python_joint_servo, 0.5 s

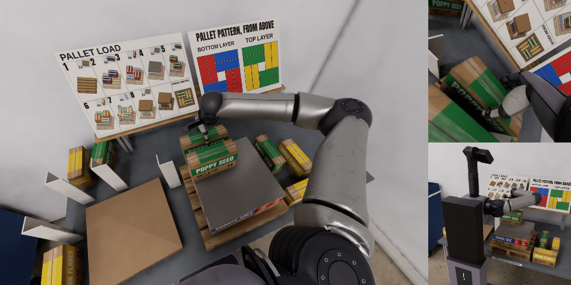R joints 105 56 71 109 -106 -66 58, 507 -153 295, -20 0 -98, 98 1 -20, 58, tips 13 4 105, 18 75 106, 3 75 105, -11 75 102. Torso joints 783. Base. Head -23 53. Camera 119 -31 787, 56 -23 -80, -39 -92 0
arm.servo_j([1.825, 0.970, 1.240, 1.911, -1.855, -1.155, 1.012])
arm.gripper.move(0.058)
arm.move_thumb(0.013, 0.004, 0.105)
arm.move_index(0.018, 0.075, 0.106)
arm.move_middle(0.003, 0.075, 0.105)
arm.move_ring(-0.011, 0.075, 0.102)
torso.move(0.783)
base.move(0.000, 0.000, 0.000)
head.move(-0.401, 0.921)

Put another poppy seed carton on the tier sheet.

arm.servo_j([1.901, 1.130, 1.277, 1.970, -1.911, -1.283, 1.175])
arm.gripper.move(0.075)
arm.move_thumb(0.013, -0.005, 0.104)
arm.move_index(0.018, 0.083, 0.106)
arm.move_middle(0.003, 0.082, 0.105)
arm.move_ring(-0.011, 0.083, 0.102)
